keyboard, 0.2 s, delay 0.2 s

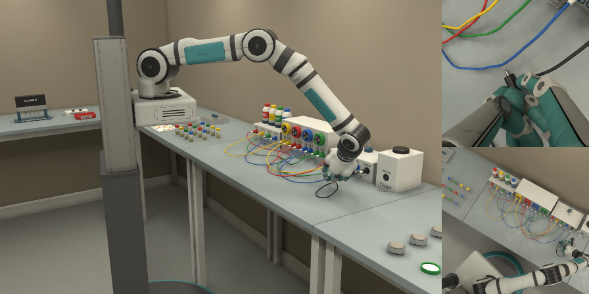R 382 533 1445, -8 76 65, 27 64 -72, 16, tips 0 29 95, 13 -3 149, -1 -6 133, 7 -11 114, -13 -4 149. Base. Camera 578, -1 27 96, 100 3 0

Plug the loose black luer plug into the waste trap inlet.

> a1 w1 z2
